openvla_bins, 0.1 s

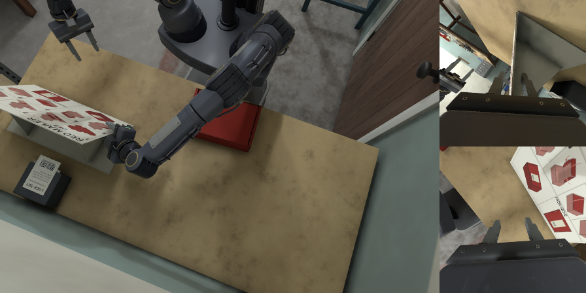R -431 -306 977, 11 56 82, -78 56 -28, 54. L -357 -49 966, -65 -43 63, -34 90 27, 37. Base. Camera 1049, 1 -26 -97

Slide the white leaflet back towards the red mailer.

128 128 128 128 128 128 125 128 128 128 128 128 128 78 128 128 128
